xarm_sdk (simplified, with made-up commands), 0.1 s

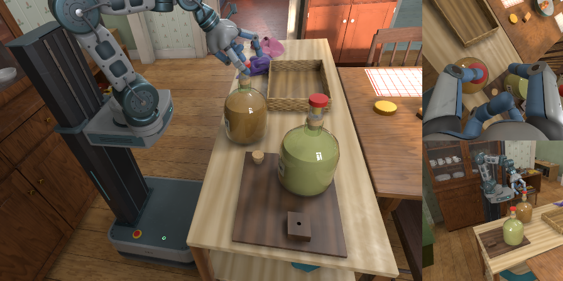R 488 66 330, 53 16 -83, 24 -97 -4, 64, tips 0 -40 156, 56 0 157, 0 44 157, 24 0 98. Base. Camera 590 -712 705, -23 71 -66, 97 21 -12
arm.set_servo_cartesian([488.2, 66.3, 330.4, -177.5, -33.3, 12.8])
arm.set_gripper_position(341)
arm.move_thumb(0.0, -39.8, 156.5)
arm.move_index(55.6, 0.0, 157.0)
arm.move_middle(0.0, 43.5, 157.5)
arm.move_ring(23.5, 0.0, 98.4)
base.move(0.0, 0.0, 0.0)

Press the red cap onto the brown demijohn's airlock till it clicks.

arm.set_servo_cartesian([489.6, 63.9, 312.2, -179.9, -31.9, 14.0])
arm.set_gripper_position(397)
arm.move_thumb(0.0, -52.3, 161.5)
arm.move_index(56.0, 0.0, 157.0)
arm.move_middle(0.0, 43.1, 157.4)
arm.move_ring(23.5, 0.0, 99.0)
